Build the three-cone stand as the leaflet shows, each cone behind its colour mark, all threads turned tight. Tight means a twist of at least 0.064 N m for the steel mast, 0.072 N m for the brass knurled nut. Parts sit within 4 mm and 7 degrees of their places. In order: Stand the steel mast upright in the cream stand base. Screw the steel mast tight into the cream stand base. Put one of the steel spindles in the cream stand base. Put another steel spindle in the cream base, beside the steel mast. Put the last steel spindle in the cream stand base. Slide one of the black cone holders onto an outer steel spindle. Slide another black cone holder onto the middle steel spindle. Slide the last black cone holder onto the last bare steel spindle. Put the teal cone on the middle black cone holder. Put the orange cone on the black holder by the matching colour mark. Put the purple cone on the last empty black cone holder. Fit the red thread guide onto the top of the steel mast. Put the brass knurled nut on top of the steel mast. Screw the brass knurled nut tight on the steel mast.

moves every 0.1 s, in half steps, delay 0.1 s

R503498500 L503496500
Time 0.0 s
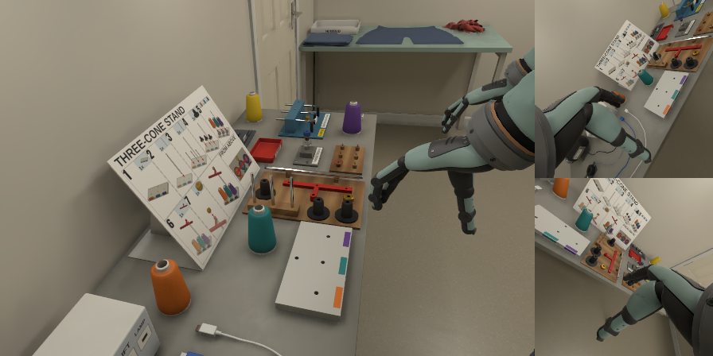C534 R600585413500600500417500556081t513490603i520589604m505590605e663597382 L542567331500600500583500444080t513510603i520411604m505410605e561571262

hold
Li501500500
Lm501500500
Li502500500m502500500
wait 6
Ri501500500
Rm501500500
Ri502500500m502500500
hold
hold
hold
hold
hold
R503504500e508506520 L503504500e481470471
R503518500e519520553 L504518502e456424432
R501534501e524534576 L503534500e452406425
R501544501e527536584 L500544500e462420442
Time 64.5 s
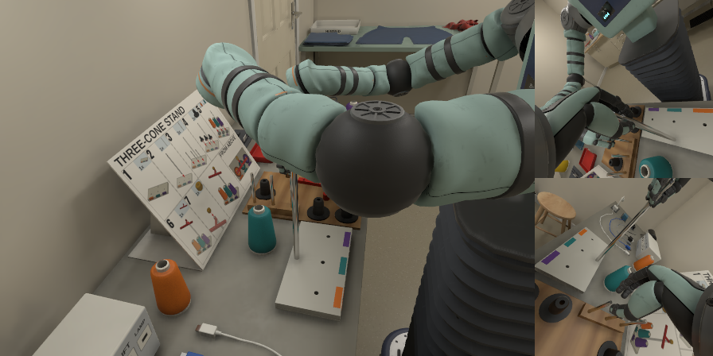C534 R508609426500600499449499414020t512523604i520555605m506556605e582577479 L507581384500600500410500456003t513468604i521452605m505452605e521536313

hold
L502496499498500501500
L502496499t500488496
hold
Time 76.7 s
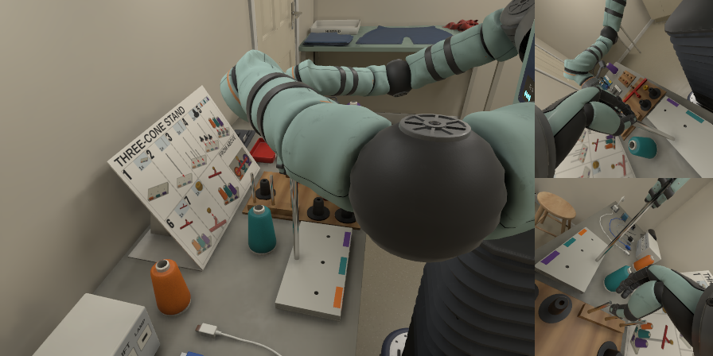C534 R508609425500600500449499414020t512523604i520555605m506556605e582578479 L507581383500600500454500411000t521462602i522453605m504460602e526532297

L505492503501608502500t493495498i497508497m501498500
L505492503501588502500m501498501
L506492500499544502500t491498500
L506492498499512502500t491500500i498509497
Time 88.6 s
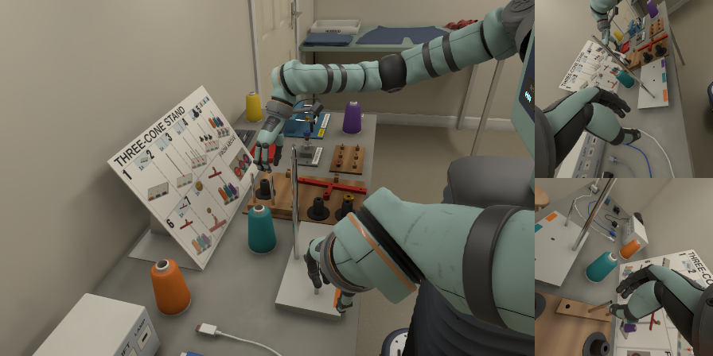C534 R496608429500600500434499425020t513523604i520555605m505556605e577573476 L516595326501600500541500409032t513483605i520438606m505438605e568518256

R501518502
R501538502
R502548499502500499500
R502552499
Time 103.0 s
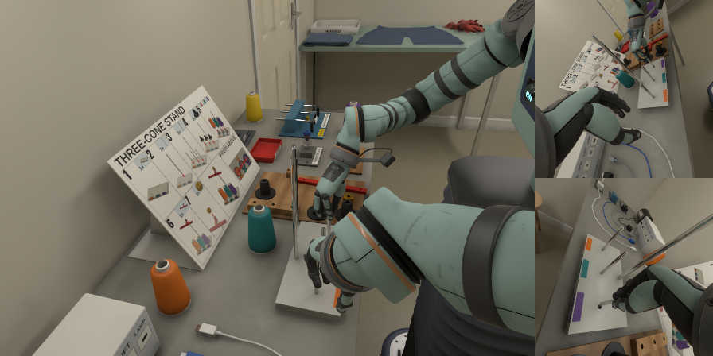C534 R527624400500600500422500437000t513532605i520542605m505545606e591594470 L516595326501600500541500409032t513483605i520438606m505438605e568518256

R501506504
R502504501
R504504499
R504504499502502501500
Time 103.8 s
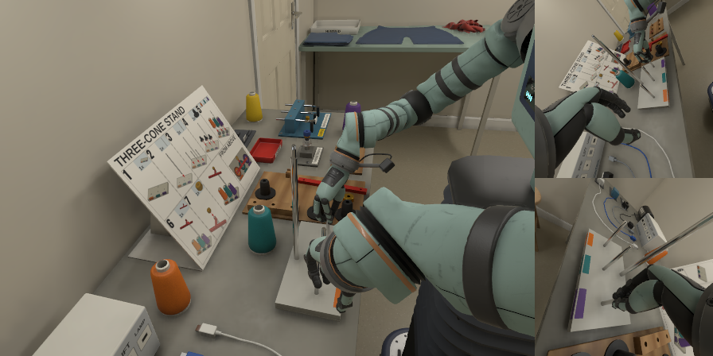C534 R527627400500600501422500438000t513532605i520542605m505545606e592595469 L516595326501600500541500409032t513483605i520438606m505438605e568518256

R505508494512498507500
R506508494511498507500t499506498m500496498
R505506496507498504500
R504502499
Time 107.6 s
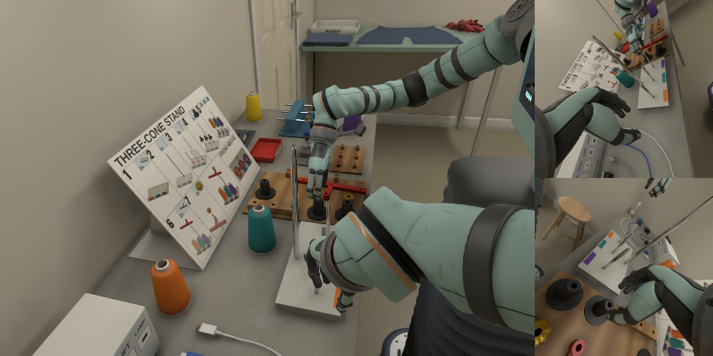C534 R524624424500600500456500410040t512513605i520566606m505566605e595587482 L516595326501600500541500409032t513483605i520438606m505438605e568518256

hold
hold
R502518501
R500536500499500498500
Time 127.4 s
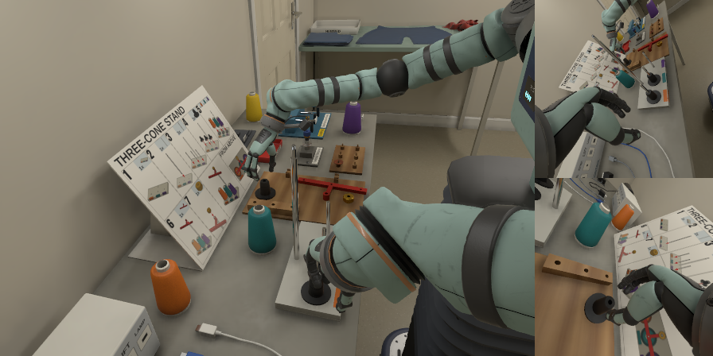C534 R490625448501600499422500437040t513513605i520565606m505566605e578576476 L516595326501600500541500409032t513483605i520438606m505438605e568518256

hold
hold
R502514501501500502500
R504532501
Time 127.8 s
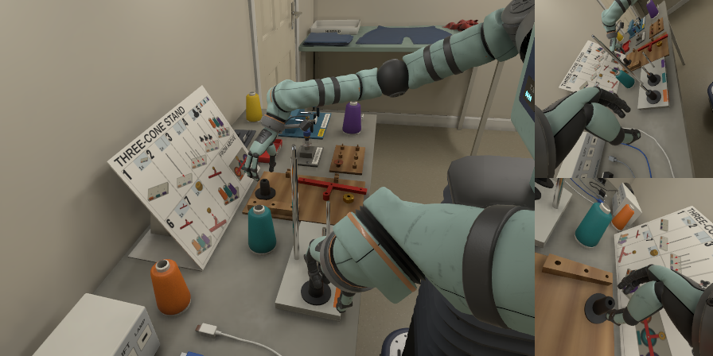C534 R490626448500600500422500437040t513513605i520565606m505566605e578576476 L516595326501600500541500409032t513483605i520438606m505438605e568518256

R504536501
R504530501
R504516501
R502504501
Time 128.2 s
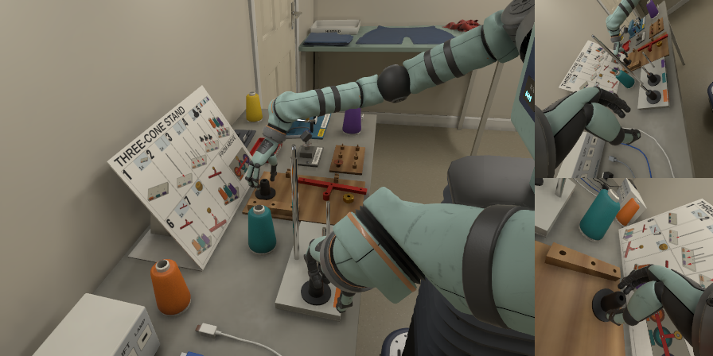C534 R490633448500600500423500437040t513513605i520565606m505566605e578579473 L516595326501600500541500409032t513483605i520438606m505438605e568518256

hold
hold
Rt500504500i500496500m500498500
Rt500506500i500494500m500495500
hold
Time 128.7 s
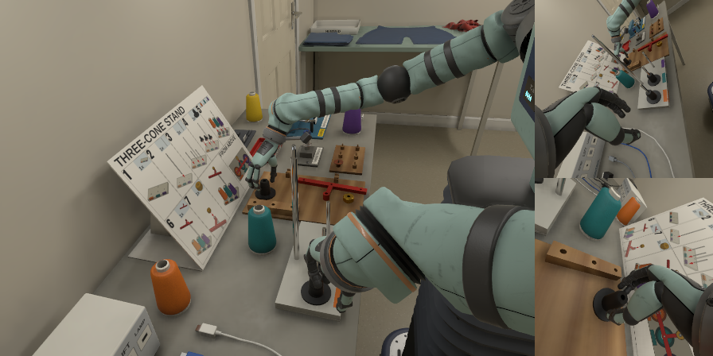C534 R490634448500600500422500437037t513514605i520564606m505565605e578579473 L516595326501600500541500409032t513483605i520438606m505438605e568518256

Rt499505500i500494500m500495500
Rt499504500i500494500m500496500
Rt500504500i500494500m500496500
Rt500505500i500494500m500496500
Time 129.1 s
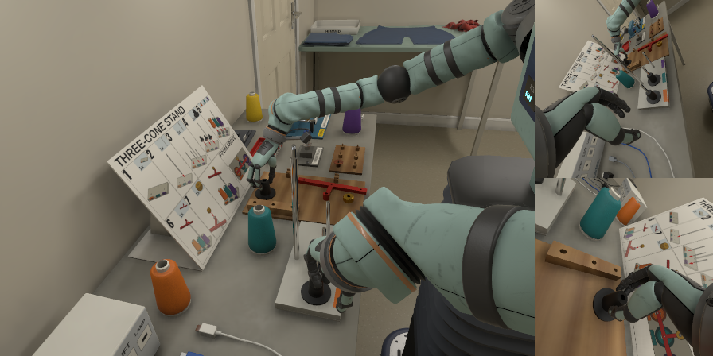C534 R490634448500600500422500437025t513520605i520556606m505559605e578579473 L516595326501600500541500409032t513483605i520438606m505438605e568518256

Rt500505500i499498500m500496500
Rt500500499m500496500
Rm500496500
Rt501503499i500496499m501500500
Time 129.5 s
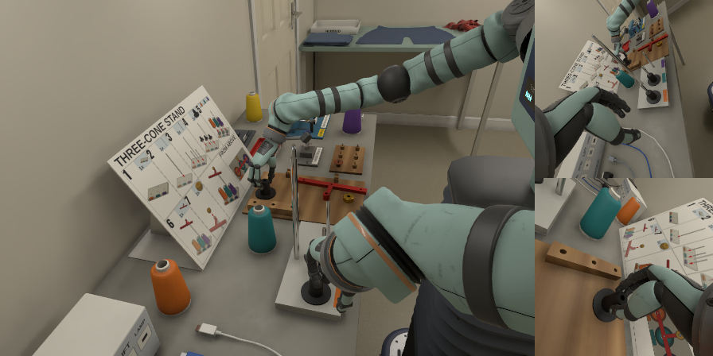C534 R490634448500600500422500437021t512521605i520555606m505555605e578579473 L516595326501600500541500409032t513483605i520438606m505438605e568518256

Rt501509499i500495499m500500499
Rt501514498i500494498m500498499
Rt501514497i499493498m499496498
R504494499
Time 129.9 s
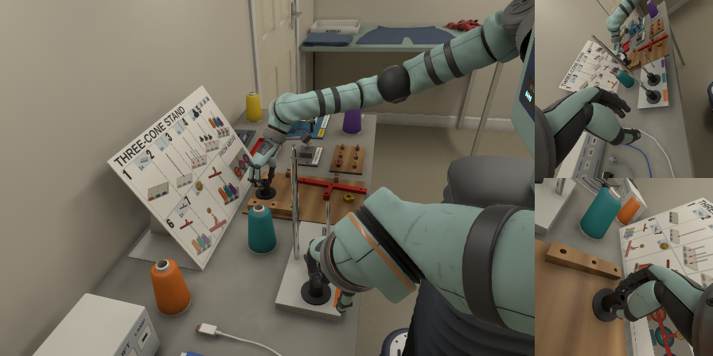C534 R490634448500600500422500437019t512523605i521555606m505555605e578579473 L516595326501600500541500409032t513483605i520438606m505438605e568518256

R507484496i498491498
R514472490m500496499
R524460476
R535452464
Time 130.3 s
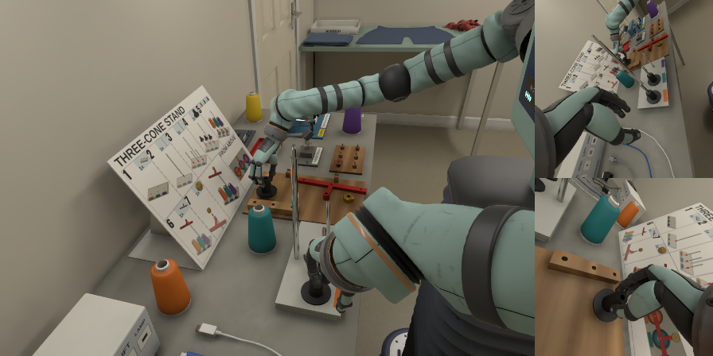C534 R492630446500600500422500437018t512524605i520555606m505554605e580579475 L516595326501600500541500409032t513483605i520438606m505438605e568518256

R546444453500500500500
R552438445
R552438438e511498515
R554440436499500498500e504498507
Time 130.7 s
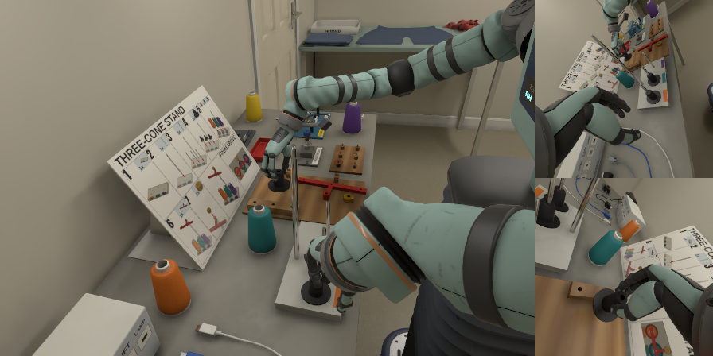C534 R501618435499600501422500437018t512523605i520555606m505554605e584579481 L516594326501600500541500409032t513483605i520438606m505438605e568518256

R553444434e499494504
R554448431
R555456427
R557466424
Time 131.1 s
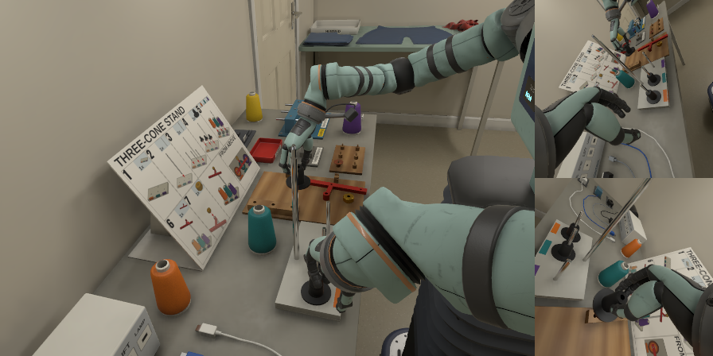C534 R513607420499600501422500437018t512523605i520555606m505554605e585578482 L516595326501600500541500409032t513483605i520438606m505438605e568518256

R553480426
R551492432
R539500449
R529504464
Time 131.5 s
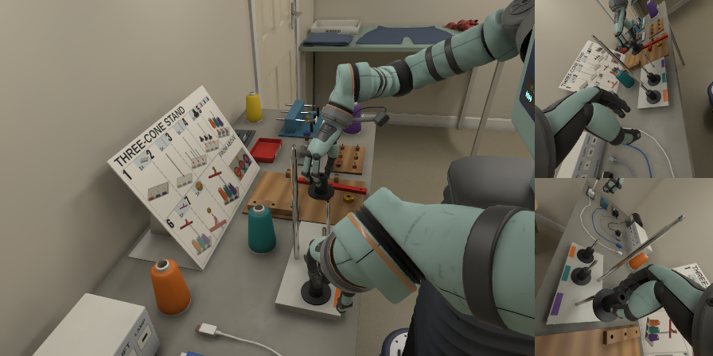C534 R524604404500600501422500437018t512523605i520555606m505554605e582578479 L516595326501600500541500409032t513483605i520438606m505438605e568518256

R516504485
R507500496
hold
hold
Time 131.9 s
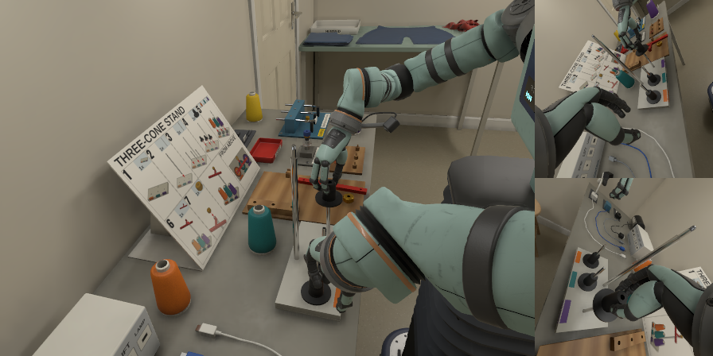C534 R526605401500600501422500437018t512523605i520555606m505554605e581580476 L516595326501600500541500409032t513483605i520438606m505438605e568518256

R501502504496500499500
R500508506494500500500
R501508504496500499500
R502508501
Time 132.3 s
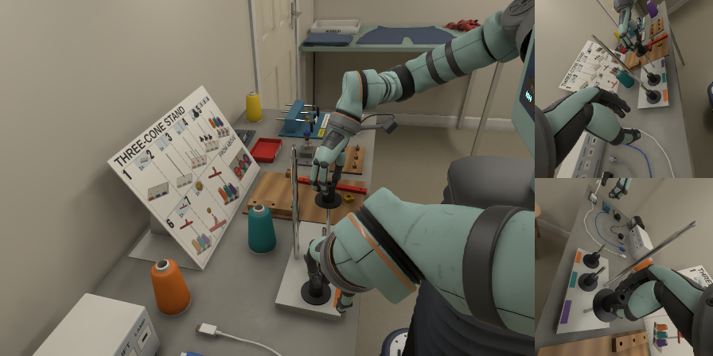C534 R526606401500600498422499437018t512523605i520555606m505554605e582581477 L516595326501600500541500409032t513483605i520438606m505438605e568518256

R504524499
R504542499
R504554499
R503562497
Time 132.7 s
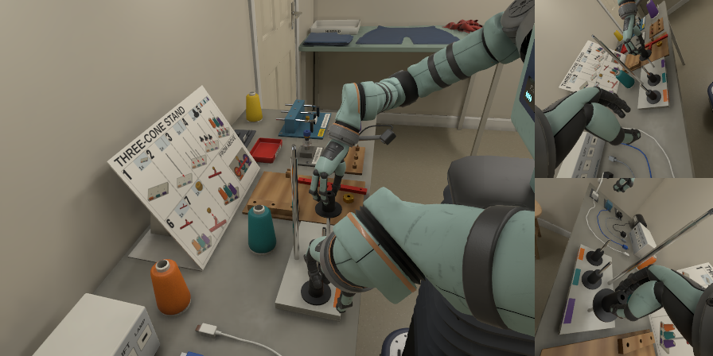C534 R526613401501600497422499437018t512523605i520555606m505554605e585584476 L516595326501600500541500409032t513483605i520438606m505438605e568518256

R503562497
R505560496
R504548499
R504532501
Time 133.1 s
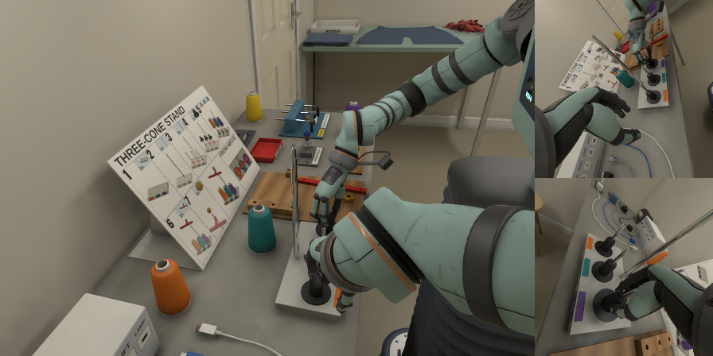C534 R527627400501600497422499437018t512523605i520555606m505554605e589590473 L516595326501600500541500409032t513483605i520438606m505438605e568518256

R502514501
R502502501
hold
hold
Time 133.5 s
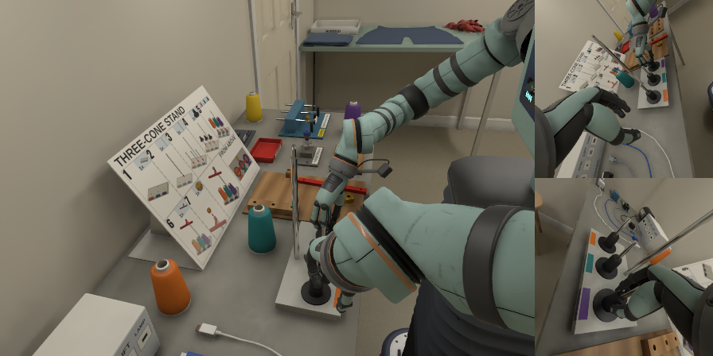C534 R527631400501600497422499437018t512523605i520555606m505554605e591592473 L516595326501600500541500409032t513483605i520438606m505438605e568518256

Rt502509498i499493498m500497499
Rt501503500i500498500m500499500
Rt500499500i500501500m500501500
Rt500499500m500502500
Rt500498500i500502500m500502500
Rt500498500i500503500m500503500
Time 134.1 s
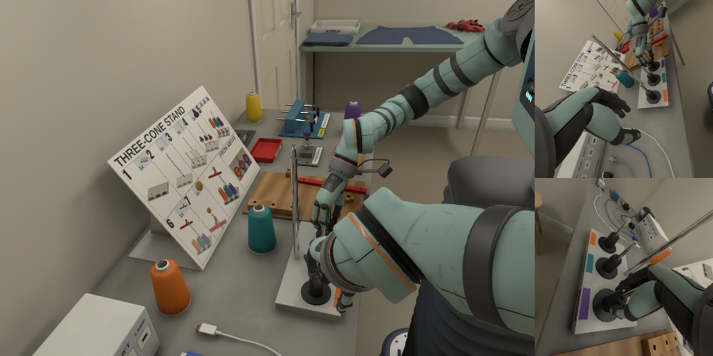C534 R527631400501600497422499437021t512522605i521556606m505555605e591592473 L516595326501600500541500409032t513483605i520438606m505438605e568518256

Rt500495499i499507499m500506500
Rt500491500i499510499m500510500
Rt501493500i499508499m500507500
Ri500504500
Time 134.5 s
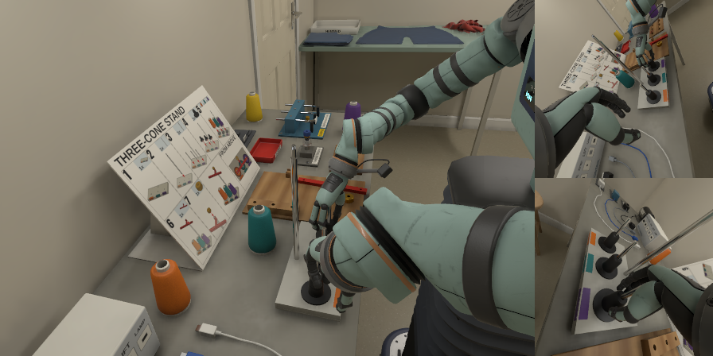C534 R527631400501600497422499437032t512517604i520562606m505561605e591592473 L516595326501600500541500409032t513483605i520438606m505438605e568518256

Rm500501500
hold
R502492499e503504495
R502472501
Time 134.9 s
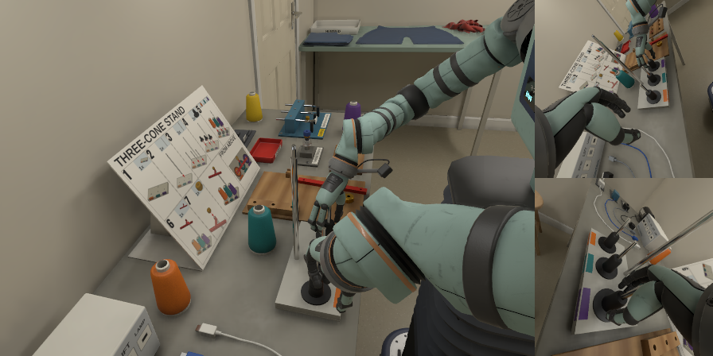C534 R527631400501600497422499437040t513513605i520566606m505565605e591592473 L516595326501600500541500409032t513483605i520438606m505438605e568518256

R501448502
R497438505501494502500
R490438507501488502500
R461442510500484500500
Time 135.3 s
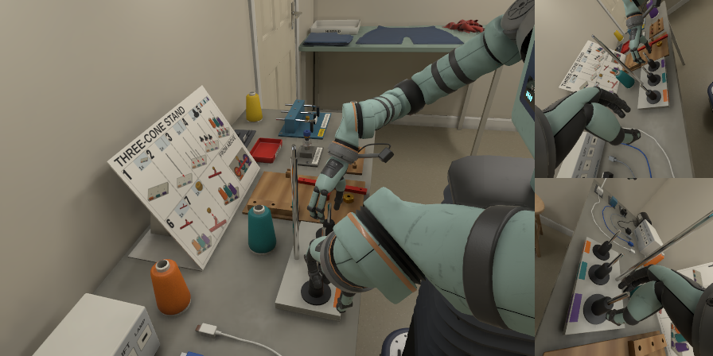C534 R526620400500600498424499435040t513513605i520566606m505565605e588589474 L516595326501600500541500409032t513483605i520438606m505438605e568518256

R433446512502480499500
R412460506502480501500
R401476499501484502500
R402486494501486502500
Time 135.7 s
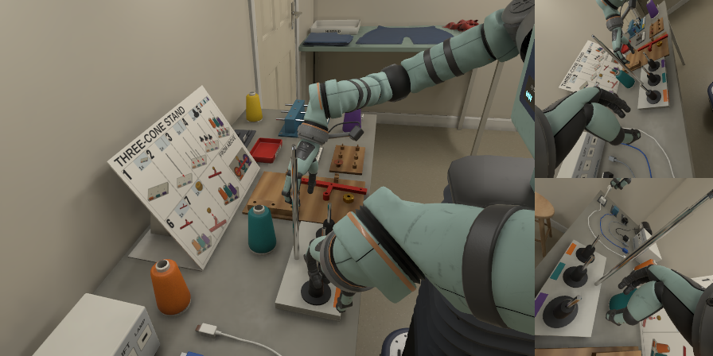C534 R510611402500600499434500425040t513513605i520566606m505565605e577578472 L516595326501600500541500409032t513483605i520438606m505438605e568518256

R408492492501488502500
R427494493501492502500
R448494495501496502500
R475496499
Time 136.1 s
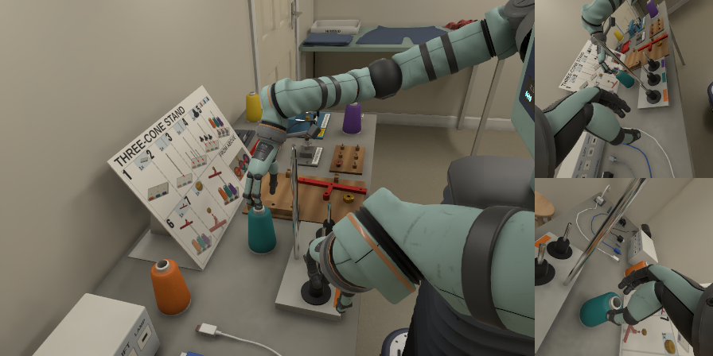C534 R491609400501600499441500420040t513513605i520566606m505565605e566571459 L516595326501600500541500409032t513483605i520438606m505438605e568518256

hold
R502498501501500502500
hold
hold
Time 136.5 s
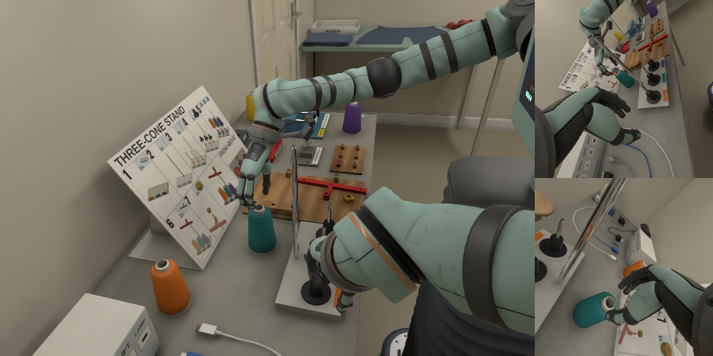C534 R489609400500600500441500419040t513513605i520566606m505565605e564569456 L516594326501600500541500409032t513483605i520438606m505438605e568518256

Rt500498500i500502500m500503500
Rt500492500i500507500m500508500
Rt500489500i500510500m500511500
hold
hold
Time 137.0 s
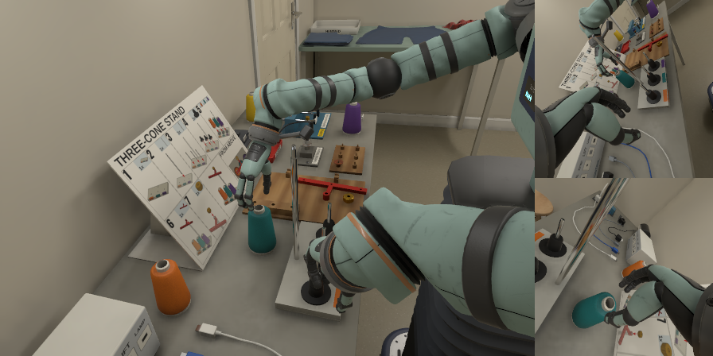C534 R489609399500600500441500419052t513507605i520572606m505572605e564569456 L516595326501600500541500409032t513483605i520438606m505438605e568518256

hold
R502500501
R502514501
R504530501
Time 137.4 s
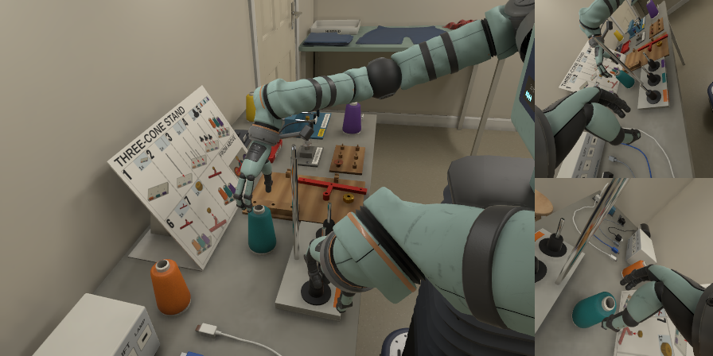C534 R489610400500600500441500419062t513502605i520576606m505576605e564569456 L516595326501600500541500409032t513483605i520438606m505438605e568518256

R504538501
R502540501501500502500
R502538501
R502528501
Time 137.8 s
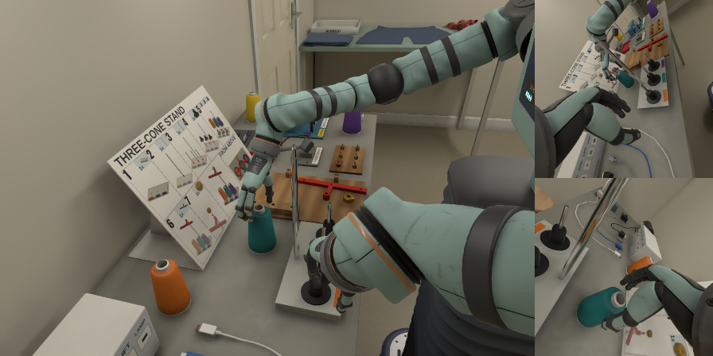C534 R489618400500600500441500419062t513502605i520576606m505576605e565573454 L516595326501600500541500409032t513483605i520438606m505438605e568518256

R502514501
hold
hold
hold
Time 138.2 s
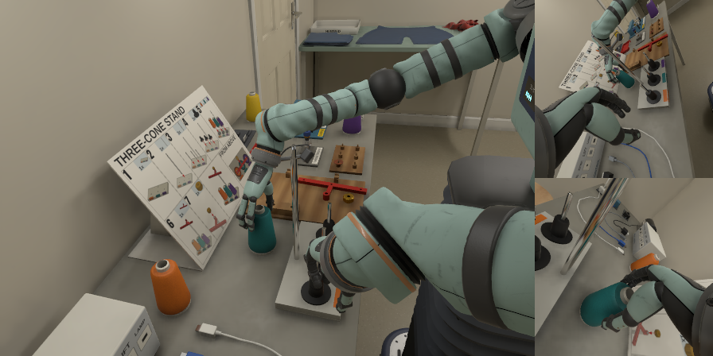C534 R489623399499600500441500419062t513502605i520576606m505576605e566574452 L516595326501600500541500409032t513483605i520438606m505438605e568518256

hold
Rt500501500i500499500m500497500
Rt500504500i500497500m500495500
Rm500495500
Rt500504500i500497500m500495500
Rt500503500i500497500m500495500
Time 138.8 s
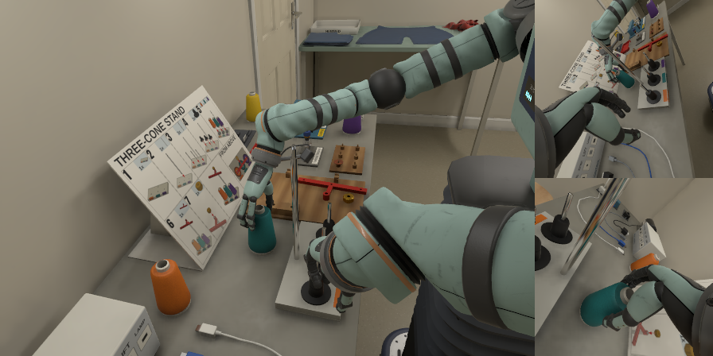C534 R489623399499600500441500419056t513505605i520574606m505572605e566574452 L516595326501600500541500409032t513483605i520438606m505438605e568518256

Rt500504500i500497500m500495500
Ri500497500m500495500
Rt500504500i500496500m501500500
Rt500504500m500501500
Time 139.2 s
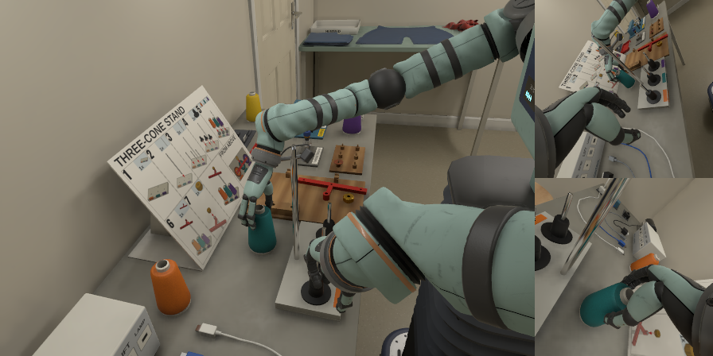C534 R489623399499600500441500419048t513508605i520570606m505567605e566574452 L516595326501600500541500409032t513483605i520438606m505438605e568518256

Rt500499500i500496500
Ri500495500
Rt500503500i500499500m500498500
Rt500510499i500497499m500495499
Rt501516498i499496499m500493499
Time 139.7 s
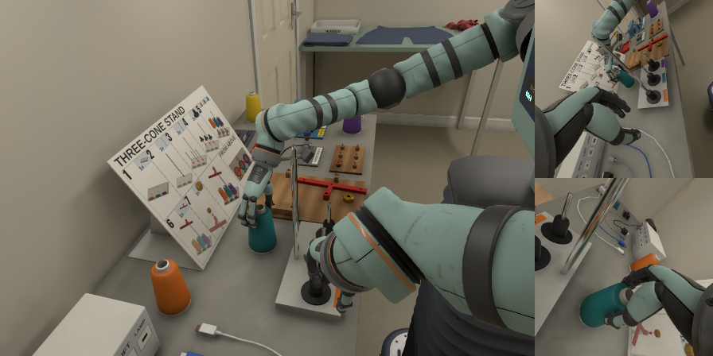C534 R489623399499600500441500419047t513508605i520567606m505568605e566574452 L516595326501600500541500409032t513483605i520438606m505438605e568518256

R504494501i499495499
R507476502t501515498i499492499m500492498
R512454505t501514498
R528434510
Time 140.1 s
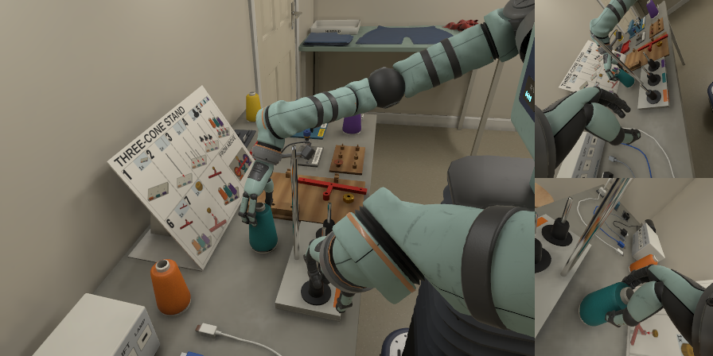C534 R489620400499600500441500419044t513511604i520568605m505567605e566574453 L516595326501600500541500409032t513483605i520438606m505438605e568518256

R544422514
R558420514499500498500
R569424513
R575428507
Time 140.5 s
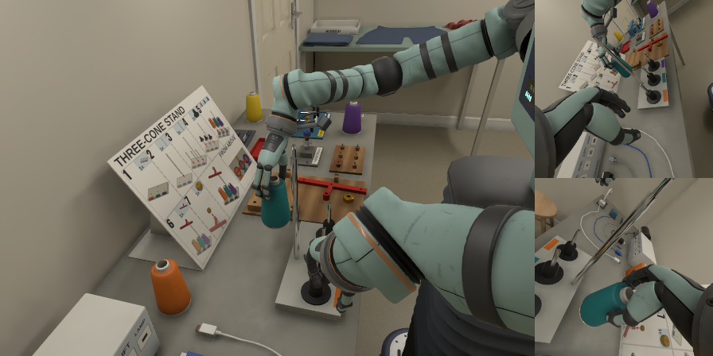C534 R499604402499600500441500420044t513511604i520567605m505566605e568571465 L516594326501600500541500409032t513483605i520438606m505438605e568518256

R581432498
R582440488
R578448476
R565462459e493488498
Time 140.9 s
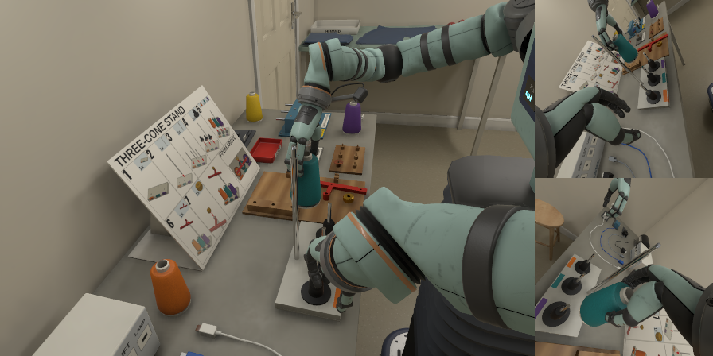C534 R516591401499600500441500420044t513511604i520567605m505566605e572567475 L516595326501600500541500409032t513483605i520438606m505438605e568518256

R546478444499498498500
R521498433
R502510430
R491514442
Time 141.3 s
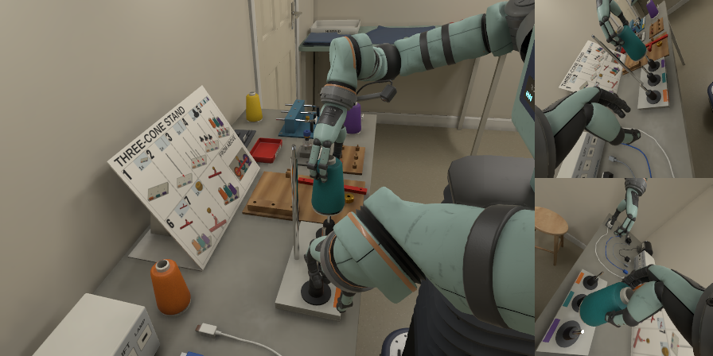C534 R524588388500600500441500419044t513511604i520567605m505566605e569565471 L516595326501600500541500409032t513483605i520438606m505438605e568518256

R490512459500500500500
R494504481
hold
hold
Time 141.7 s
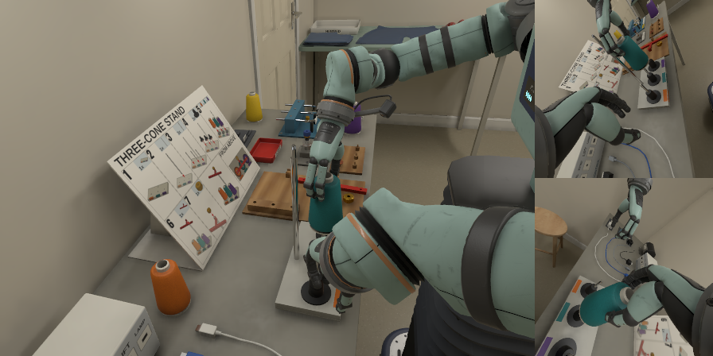C534 R521591380500600501441501419044t513511604i520567605m505566605e565566463 L516595326501600500541500409032t513483605i520438606m505438605e568518256

hold
R502522499498500501500
R500548500
R501562502499500502500
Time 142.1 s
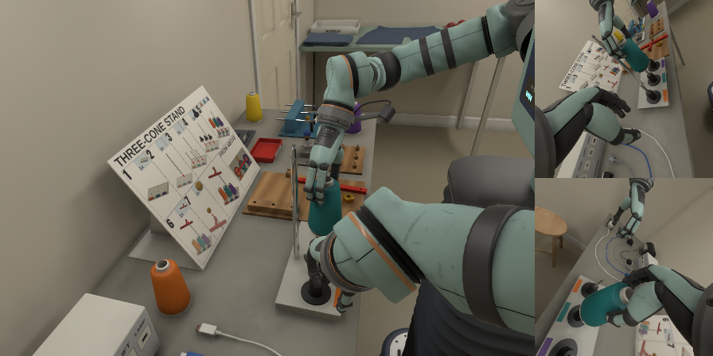C534 R521595380500600500441500419044t513511604i520567605m505566605e566567463 L516595326501600500541500409032t513483605i520438606m505438605e568518256

R502568501
R502568501e524548491
R502564501
R504548501
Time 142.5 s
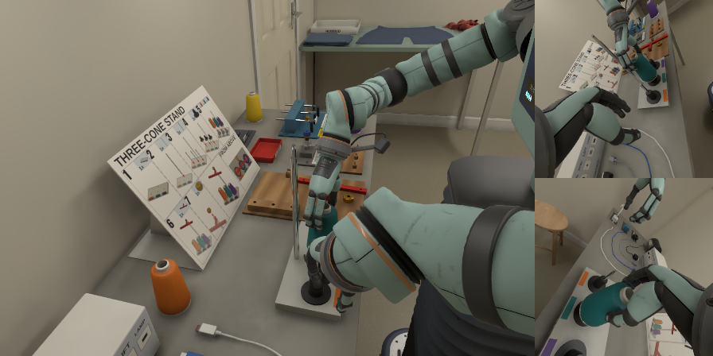C534 R521610380500600499441499419044t513511604i520567605m505566605e571577462 L516595326501600500541500409032t513483605i520438606m505438605e568518256

R504530501
R502514501
hold
hold
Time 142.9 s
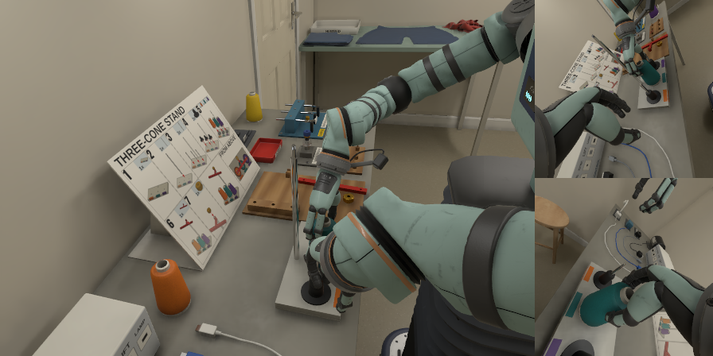C534 R521617380499600499441499419044t513511604i520567605m505566605e574582461 L516594326501600500541500409032t513483605i520438606m505438605e568518256

Rt500511499i500494499m500494499 L481502512t500502500i500498500m500498501
R502494501t500504500i500498500m500498500 L456506526501498502500t500508500i500493500m500492501
R501476502t500499500i500501500m500501500 L432510537501494502500t500513500i500487500m500487500e435532526
R501456502t500499500i500502500m500501500 L417514544500492500500t500513500i500488500m500487500
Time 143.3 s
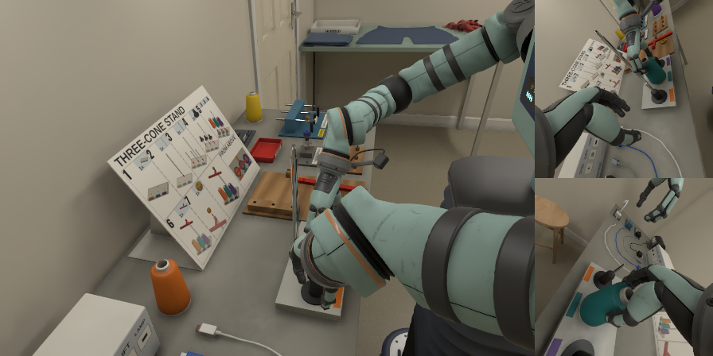C534 R521616380499600500441499419045t513510605i520567605m505567605e574582461 L509596329500600500542500409040t513487605i520434606m505434606e563521258

R506452506499502498500t500498500i500502500m500502500 L412516548498494501500
R512456513499504498500t500498500i500503500m500503500 L412516548499494502500
R522454531500506500500t500494500i500506500m500507500 L412514548501492504500
R530454551500508500500t500494500i500507500m500508500 L412514548501492502500
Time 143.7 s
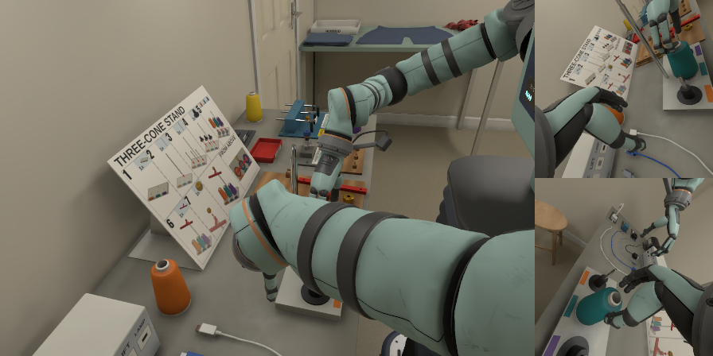C534 R522606382500600499440500420050t513508605i520570605m505570605e572577463 L489600339501600500546500411061t513497605i520424606m505424606e547530267

R536458571500508500500 L411514550499494502500
R536466585500508500500e537488573 L411516550499494504500e442534576
R532480593499508498500e549492573 L410516548499492504500
R527494596501508498500e557492571 L410514546499492502500
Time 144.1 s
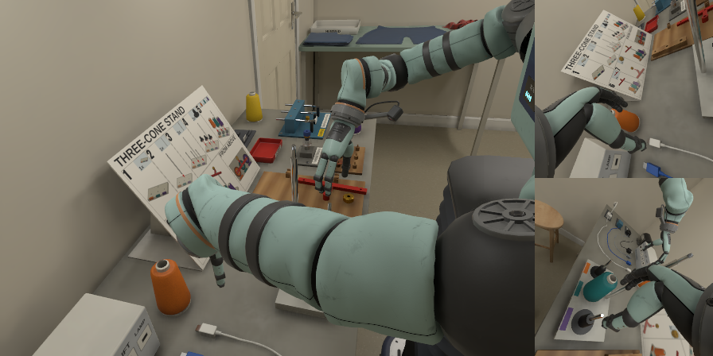C534 R529599398499600499435499424061t513502605i520576605m505576605e577573477 L469605350501600500550500414061t513498605i520424606m505423606e533538281

R521504598501506498500e564494566 L411514546501494502500
R519512599502506499500 L417514544501494504500
R519514599500506500500 L433510535499494504500
R521512598500506500500 L455506524
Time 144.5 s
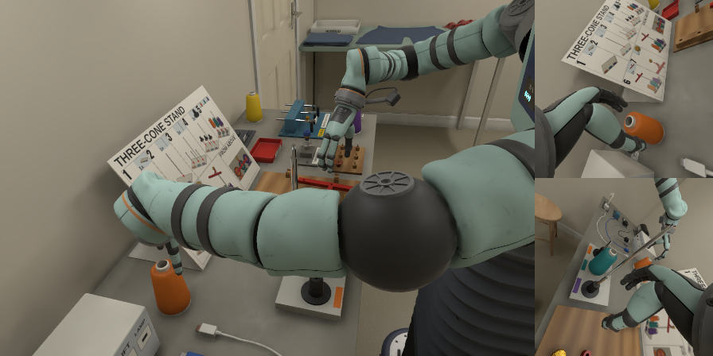C534 R533600420500600500431499428062t513502605i520576605m505577605e591572492 L450608360501600501554500416061t513498605i520424606m505423606e524547303

R524508593 L479502513499496502500
R524504585502504499500
R520498567
R516496547e536490516
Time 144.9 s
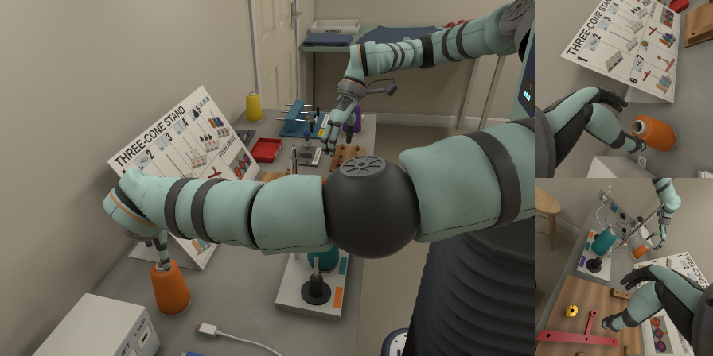C534 R538602439500600500428499430062t513502605i520576605m505577605e608568503 L446609362500600500556500417061t513498605i520424606m505423606e522550313

R509496524
R502496506499502498500
R500498500
hold
